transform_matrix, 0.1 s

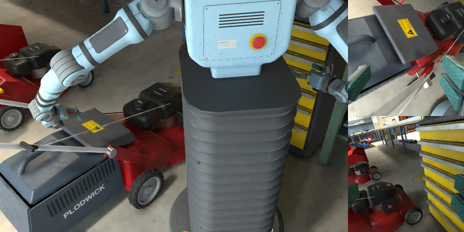R 300 -335 797, 92 38 -12, 35 -91 -21, 120. L 166 618 727, 66 -2 -75, 25 -94 24, 96. Camera -877 181 1550, 78 1 -63, -4 -100 -6
right matrix: 0.190 0.351 0.917 0.300 -0.147 -0.913 0.380 -0.335 0.971 -0.207 -0.122 0.797; gripper: 0.120
left matrix: 0.710 0.253 0.657 0.166 0.352 -0.936 -0.019 0.618 0.610 0.245 -0.754 0.727; gripper: 0.096

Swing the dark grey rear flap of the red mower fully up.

right matrix: 0.191 0.350 0.917 0.300 -0.147 -0.913 0.380 -0.335 0.971 -0.207 -0.123 0.797
left matrix: 0.720 0.258 0.644 0.205 0.419 -0.901 -0.107 0.600 0.553 0.347 -0.757 0.728
